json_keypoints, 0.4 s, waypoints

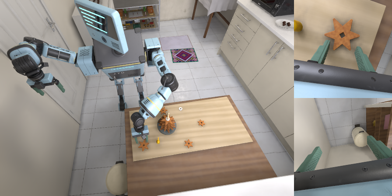R 392 -407 1152, 0 0 -100, 0 100 0, 110. L 646 58 794, 34 1 -94, 3 -100 0, 61. Base. Camera 973 90 1769, -57 5 -82, 16 99 -5
{"right": {"points": [391.9, -406.9, 1272.2, 391.9, -471.9, 1152.2, 391.9, -341.9, 1152.2]}, "left": {"points": [605.1, 56.8, 906.4, 647.0, 17.7, 793.4, 644.9, 98.5, 793.6]}, "base": [0.0, 0.0, 0.000]}

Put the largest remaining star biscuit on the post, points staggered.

{"left": {"points": [604.8, 56.7, 899.5, 646.8, 17.5, 786.6, 644.6, 98.4, 786.8]}, "base": [0.0, 0.2, 0.000]}
